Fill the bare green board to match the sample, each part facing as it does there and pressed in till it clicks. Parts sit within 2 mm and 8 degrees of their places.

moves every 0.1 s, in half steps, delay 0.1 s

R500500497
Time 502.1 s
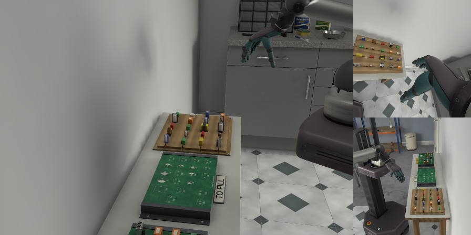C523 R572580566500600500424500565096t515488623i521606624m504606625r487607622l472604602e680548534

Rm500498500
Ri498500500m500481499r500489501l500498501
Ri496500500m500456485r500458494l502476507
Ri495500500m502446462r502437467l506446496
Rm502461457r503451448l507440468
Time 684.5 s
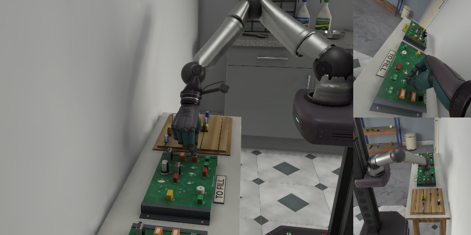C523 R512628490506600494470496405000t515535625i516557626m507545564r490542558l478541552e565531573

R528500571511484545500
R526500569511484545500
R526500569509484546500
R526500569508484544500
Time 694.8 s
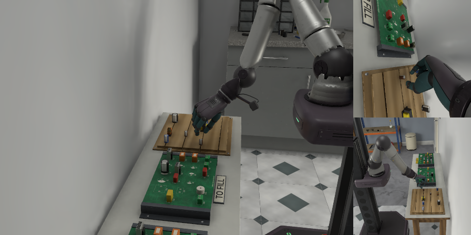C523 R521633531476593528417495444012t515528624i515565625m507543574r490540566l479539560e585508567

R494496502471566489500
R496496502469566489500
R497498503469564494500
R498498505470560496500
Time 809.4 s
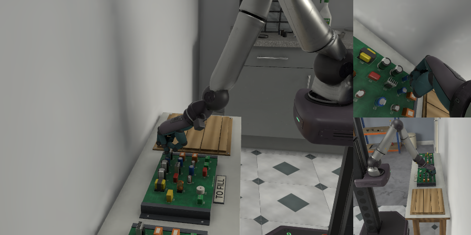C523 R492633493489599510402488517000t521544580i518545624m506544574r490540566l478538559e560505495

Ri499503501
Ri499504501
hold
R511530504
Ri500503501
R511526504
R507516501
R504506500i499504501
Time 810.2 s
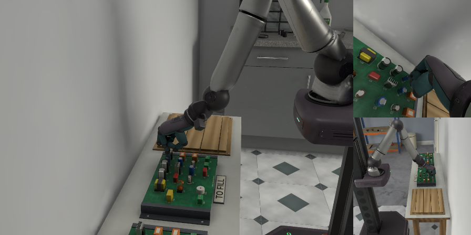C523 R492633493489599510402487517000t521544580i518545624m506544574r490540566l478538559e560505496

R502498499
R500488500i499504501
R500480500i499504501
R499470492i499503501
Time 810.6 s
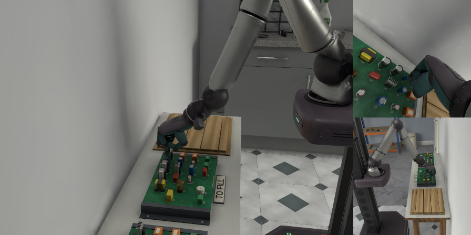C523 R493633493491599510402489516000t521544580i517546624m506544574r490540566l478538559e561505495

R499462478i500501500
R497466462i500502501
R494480446
R493498449i500502501
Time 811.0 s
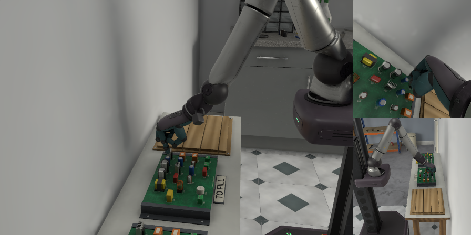C523 R492628490491599510402490516000t521544580i518546624m506544574r490540566l478538559e566502492

R496512460
R498518479
R500518491
R504520498
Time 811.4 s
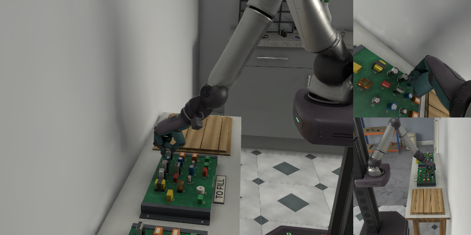C523 R491629483491599510402490516000t521544580i518548625m506544574r490540566l478538559e566503487

R505522502
R508524503
R511530506
R511530506i499500500
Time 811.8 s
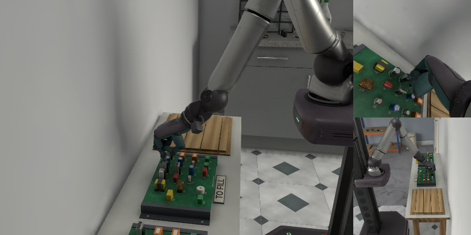C523 R491631483491599510402489517000t521544580i518548625m506544574r490540566l478538559e564505487

R512532503
hold
hold
hold
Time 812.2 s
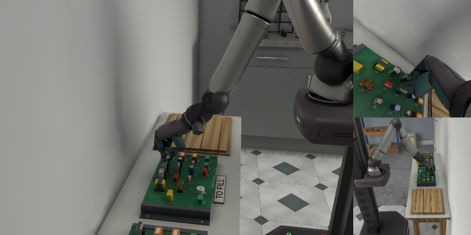C523 R491631483489599510402487517000t521544580i517547624m506544574r490540566l478538559e563505487

hold
R508522503
R505512502
R503504501
R502494499
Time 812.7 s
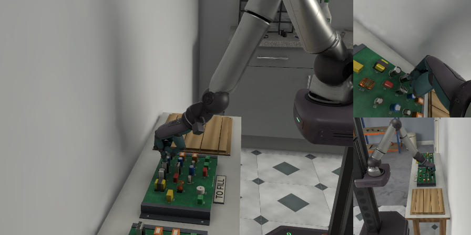C523 R491631483489599510402488517000t521544580i517548624m506544574r490540566l478538559e563505487

R508488499i500501500
R519484498
R538486497
R554492494
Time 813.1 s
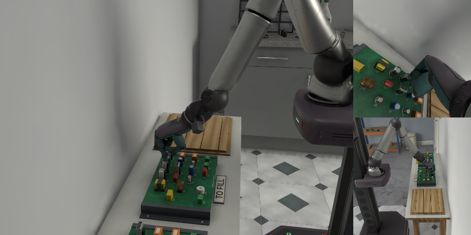C523 R492630482491599510402490516000t521544580i517546624m506544574r490540566l478538559e565504487

R551502493i500502501
R539510494
R523514497
R513518499
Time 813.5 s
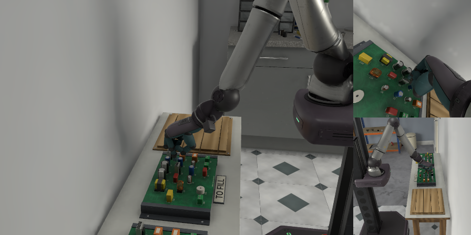C523 R499630481491599510402489516000t521544580i518547624m506544574r490540566l478538559e568502487

R510518502
R508520503
R509524505
R511530506
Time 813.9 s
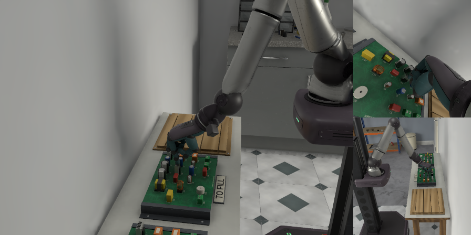C523 R500632481490599510402489516000t521544580i518548625m506544574r490540566l478538559e567503486

R511532506i499500500
R512532508
R512532508
hold
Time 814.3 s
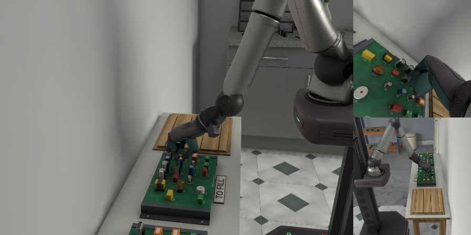C523 R500632481489599510402487516000t521544580i517547624m506544574r490540566l478538559e566504486

hold
R509522505
R506514504
R503504503
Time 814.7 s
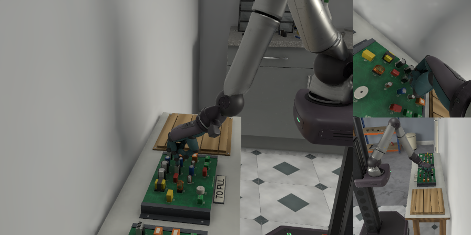C523 R500632481489599510402487516000t521544580i517548625m506544574r490540566l478538559e566504487

R503494503
R510488502
R518484501
R537484495
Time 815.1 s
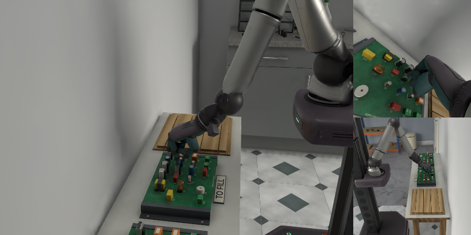C523 R501632481491599510402490516000t521544580i517548625m506544574r490540566l478538559e567503486

R555492491
R555502491
R543510494
R525514498
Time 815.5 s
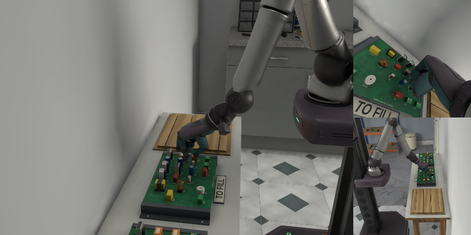C523 R508630480491599510402489516000t521544580i517548625m506544574r490540566l478538559e571500486

R513516501
R508518503
R509520505
R509522505
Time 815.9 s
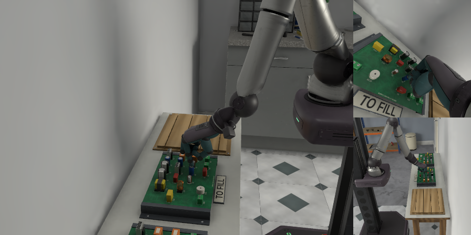C523 R510633479491599510402489516000t521544580i517548625m506544574r490540566l478538559e570501485

R511528504
R511530506
R511532506i500501500
hold
